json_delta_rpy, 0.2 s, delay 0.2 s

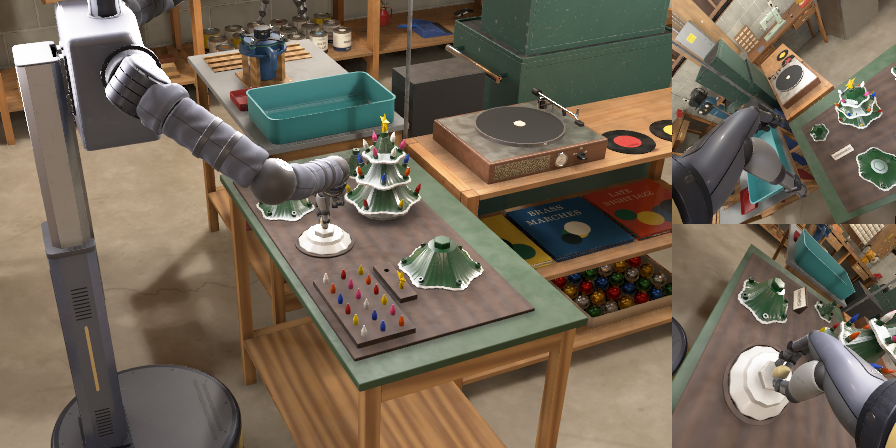R 511 -99 876, 0 -1 -100, 25 97 -1, 14, tips 15 31 124, 24 61 125, 6 60 125, -10 43 56, -22 41 51. L 520 241 1308, 0 0 -100, -100 0 0, 96, tips 15 12 123, 21 -106 124, 4 -106 125, -13 -107 122, -28 -104 102. Base. Camera -143 -1928 2037, 30 80 -52, 94 -35 -1

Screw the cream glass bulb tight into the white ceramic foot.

{"right": {"position": {"x": -0.3, "y": 0.2, "z": 0.0}, "rotation": {"roll": 0.1, "pitch": -0.1, "yaw": -15.2}, "grip": 0.00}}
